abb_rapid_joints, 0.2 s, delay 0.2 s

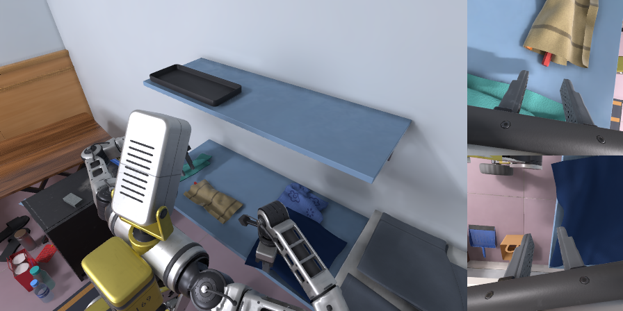R joints 116 77 -82 142 -59 105 -38, 239 -255 118, 0 0 -100, 95 30 0, 33. L joints 76 75 -67 103 118 -85 -62, 403 283 60, -1 -55 -84, -100 1 0, 45. Torso joints 188. Base. Camera -152 -477 873, 59 51 -63, 64 -76 -3
T_ROB_R: MoveAbsJ [115.8,76.8,-81.7,141.9,-59.2,105.1,-38.0], vmax, fine, tool0;
T_ROB_R: g_MoveTo 32.9;
T_ROB_L: MoveAbsJ [76.0,75.4,-67.1,102.8,118.2,-84.6,-62.5], vmax, fine, tool0;
T_ROB_L: g_MoveTo 44.7;
Set_torso [187.8];
Set_base [0.0,0.0,0.0];

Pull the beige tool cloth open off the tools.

T_ROB_R: MoveAbsJ [117.0,59.9,-87.0,140.0,-61.1,96.1,-19.5], vmax, fine, tool0;
T_ROB_R: g_MoveTo 29.9;
T_ROB_L: MoveAbsJ [81.5,74.8,-70.6,111.4,112.2,-86.1,-52.5], vmax, fine, tool0;
T_ROB_L: g_MoveTo 41.7;
Set_torso [186.8];
Set_base [-0.1,0.0,0.0];
